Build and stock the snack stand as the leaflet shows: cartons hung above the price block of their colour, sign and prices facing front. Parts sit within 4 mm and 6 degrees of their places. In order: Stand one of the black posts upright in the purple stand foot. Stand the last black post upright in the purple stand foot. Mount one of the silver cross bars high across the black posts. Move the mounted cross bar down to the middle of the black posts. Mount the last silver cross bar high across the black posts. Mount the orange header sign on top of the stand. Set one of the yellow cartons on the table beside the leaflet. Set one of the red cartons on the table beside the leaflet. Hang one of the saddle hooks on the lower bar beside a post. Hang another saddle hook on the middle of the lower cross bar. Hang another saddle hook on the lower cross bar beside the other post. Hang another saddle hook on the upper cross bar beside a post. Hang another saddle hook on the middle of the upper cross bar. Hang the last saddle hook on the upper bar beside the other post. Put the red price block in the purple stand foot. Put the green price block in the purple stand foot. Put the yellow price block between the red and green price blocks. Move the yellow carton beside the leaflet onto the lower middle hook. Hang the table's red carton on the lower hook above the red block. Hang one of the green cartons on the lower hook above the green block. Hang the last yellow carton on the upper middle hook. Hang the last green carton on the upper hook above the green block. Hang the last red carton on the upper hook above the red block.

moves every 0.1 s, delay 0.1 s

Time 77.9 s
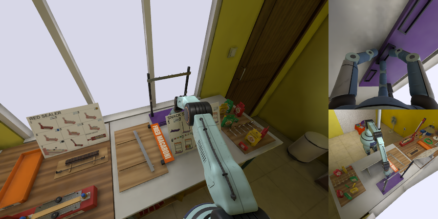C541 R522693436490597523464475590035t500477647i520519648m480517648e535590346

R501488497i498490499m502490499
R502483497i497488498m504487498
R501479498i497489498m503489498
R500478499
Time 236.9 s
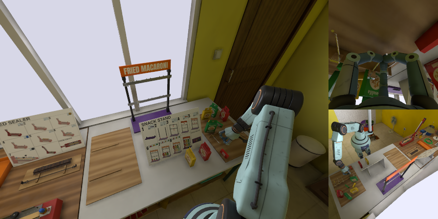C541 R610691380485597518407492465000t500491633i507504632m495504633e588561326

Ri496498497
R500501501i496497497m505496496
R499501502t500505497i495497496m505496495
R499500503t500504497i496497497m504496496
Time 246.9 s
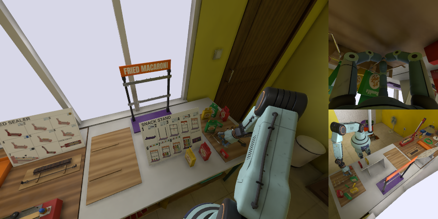C541 R609694382484592535407498463008t500488633i511506633m490506633e590562325

R499500500t500499500m505497500
Rt500502499i497498498m502499498
Rt500506496i494496495m504498495
Rt500509495i491495493m506496493
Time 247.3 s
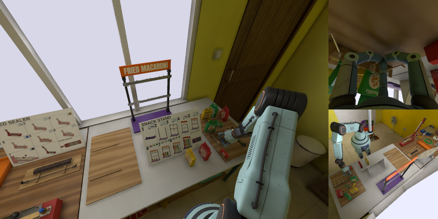C541 R609694382484592535407498463004t500488633i509506633m494504633e590562325

hold
Ri493495495m506495495
Ri493494495
R500500500503500501500
R500500500505500502500
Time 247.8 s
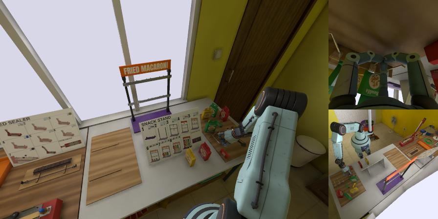C541 R609694382484592535407498463001t500490632i507505632m494504632e590562325

R500500500506500502500
R500499500505500502500
R500498500
R501497500
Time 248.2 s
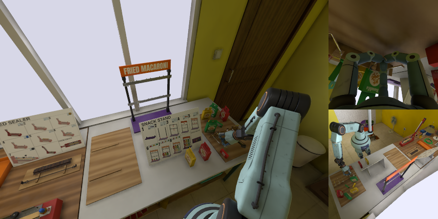C541 R609694382482589542407498463001t500490632i508505632m494504632e592562324

R500496500
R500496500
hold
Rt500506496i493493494m505494494
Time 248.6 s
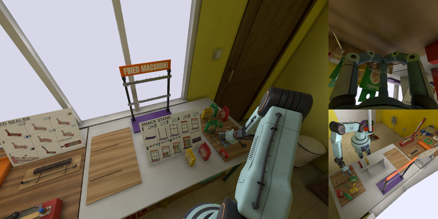C541 R609693382481589542407498463001t500490632i507505632m494504632e592561323

hold
hold
R500498500
R500495500
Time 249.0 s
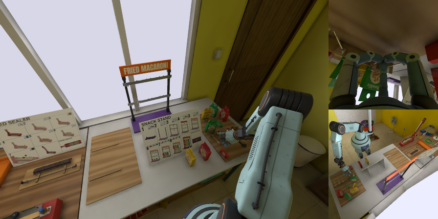C541 R609692382481589542407498463001t500490632i507505632m494504632e592561323

R500490500499500499500
R500484501t500504498i496495496m502495497
R501474502500500499500
R502464504502500497500
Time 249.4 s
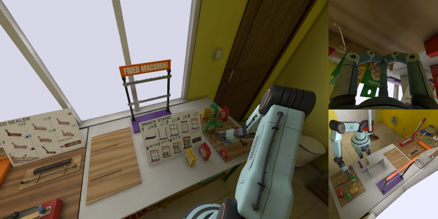C541 R609688382482589541407499463001t500490632i507505632m494504632e590558322

R503453511505499493500t500505497i497495496
R503446518507498488500
R497444526509498485500
R490447531510498485500
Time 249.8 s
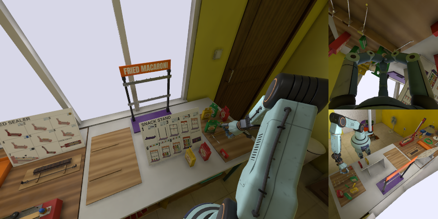C541 R610669387491588547408511462001t500490632i507505632m494504632e583545316

R482449534510498486500t500506496
R476453535510499488500i496494496
R470458535509501490500m503494496
R466463532508501493500
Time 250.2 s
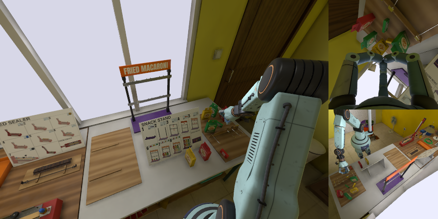C541 R604647401507580559414535464001t500490632i507505632m494504632e570534311

R462468530507502495500i495494495
R459471527506502497500
R459477523505502499500
R460481519504502500500i495494495
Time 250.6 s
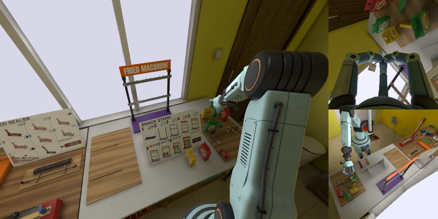C541 R588633414516573567416546470001t500490632i507505631m494504632e559530310

R460486515502502501500i495493495
R460489513501501503500m504493495
R459491511500501504500
R454494509499501505500
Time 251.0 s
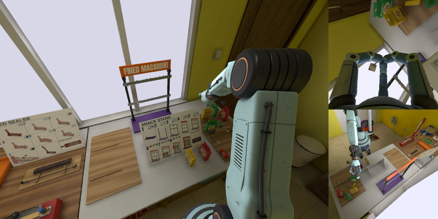C541 R571626421517570569415546474001t500490632i507504631m494504632e551529309

R448496508498501506500
R444500505496501506500
R442503502495500507500
R441507499495500508500
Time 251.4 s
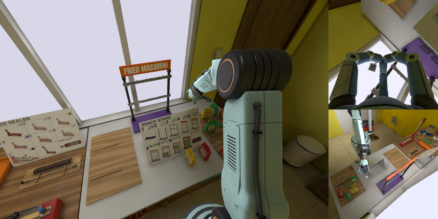C541 R549625424513574567411538475001t500489632i507504631m494503632e543530310

R440510496494499508500
R439512494492499508500
R438514493491498509500t500507496i496494496m503493496
R439517491491498509500
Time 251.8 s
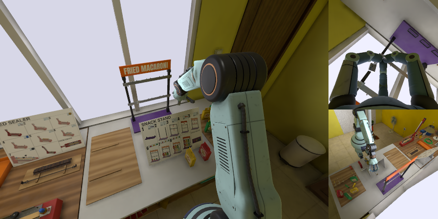C541 R523629423504580559408526471001t500489632i507504631m494503632e534533313

R440518491491497509500
R441521493490497509500
R444522499491497508500
R452521512495497507500
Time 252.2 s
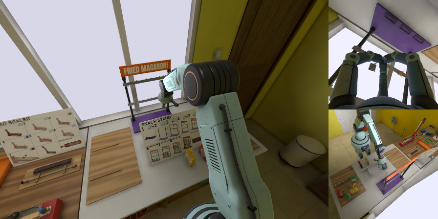C541 R497637419491588547406509466001t500490632i507504631m494503632e525539317

R462517523500497506500
R475513528504498505500
R487508527506499504500
R494505520505500503500
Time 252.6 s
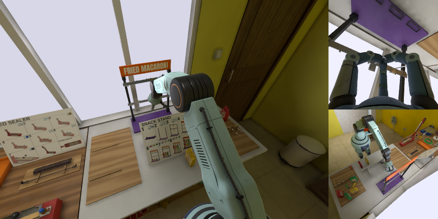C541 R479644427483588545407501462001t500490632i507504631m494503632e518551325

R497502512504500502500
hold
hold
hold
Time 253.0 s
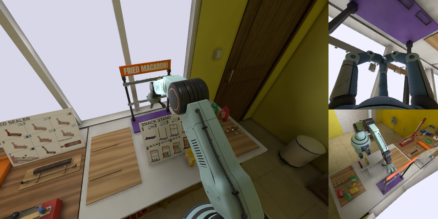C541 R477646432480585549407500462001t500490632i507504631m494503632e518556328

hold
hold
R499503501502499503500
R499505502504498505500
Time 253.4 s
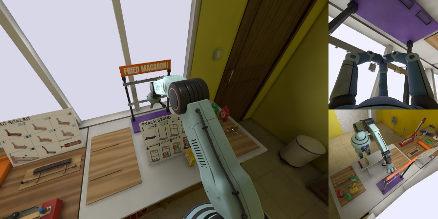C541 R477646433479584550407500462001t500490632i507504631m494503632e518556328

R500506502503498504500
R500506501
R499506501
R499504501
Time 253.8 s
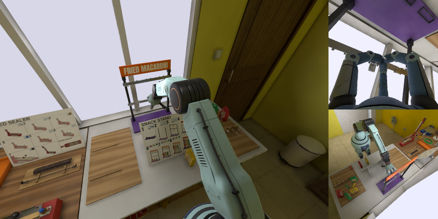C541 R477648433474582552408497460001t500490632i507504631m494503632e519556329

R500502501
R500502501
R499501502
R498501502
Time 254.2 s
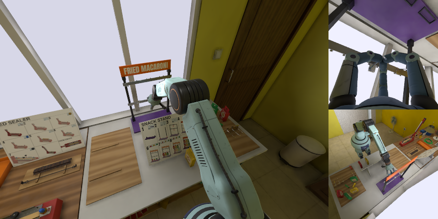C541 R476649434474582552408497460001t500490632i507504632m494503632e519557329

R498500503
R499499503
R500497503496499498500
R501496501491498496500
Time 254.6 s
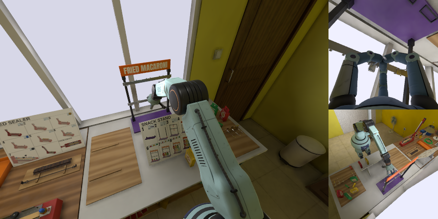C541 R476649435475582551408497460001t500489632i507504632m494503632e518558330

R500494500489501496500
R498494500489504496500
R499494500490502495500
R501495499490499495500
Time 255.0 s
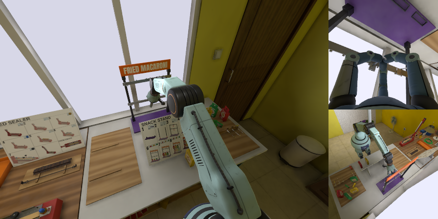C541 R476647435481591538407496462001t500489632i507504632m494503632e517564333

hold
R501500499498499500500
hold
hold
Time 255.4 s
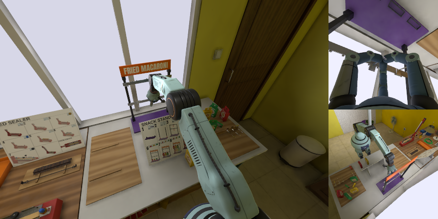C541 R476646434483594531408496461001t500489632i507504632m494503632e516569335

hold
R499499500499500500500
R499499500498500500500
R499502499t500508495i497493496
